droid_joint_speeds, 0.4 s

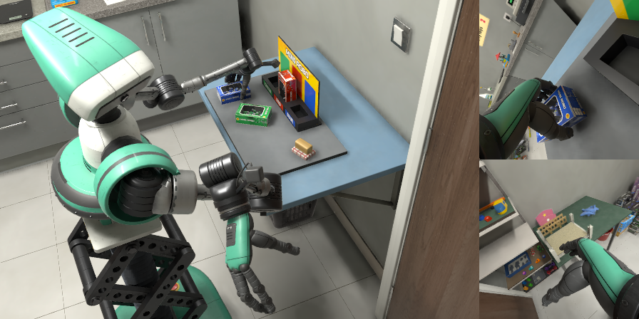R joints 73 12 43 133 106 102 -139, 181 -605 407, 52 -53 -66, -80 -57 -18, 96, tips 15 -12 123, 21 106 124, 4 106 125, -13 107 122, -28 104 102. L joints 58 21 -23 48 -9 -102 70, 583 428 39, -26 5 -96, -18 -98 0, 75, tips 15 -2 124, 21 -92 126, 4 -91 125, -13 -91 121, -27 -93 108. Torso joints 285. Base. Camera -55 -1046 1179, 28 67 -69, 89 -45 -8

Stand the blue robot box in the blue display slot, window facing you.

[0.00, 0.00, 0.00, 0.00, 0.00, 0.00, 0.00, 0.00, 0.000, 0.000, 0.000, 0.000, 0.000, 0.000, 0.000, 0.000, 0.000, 0.000, 0.000, 0.000, 0.000, 0.000, 0.000, 0.00, 0.00, 0.00, 0.00, 0.00, 0.00, 0.00, 0.35, 0.002, -0.006, 0.000, 0.000, 0.011, 0.000, 0.000, 0.008, 0.000, 0.000, 0.013, 0.000, 0.000, 0.017, 0.001, 0.000, 0.000, 0.000, 0.000]
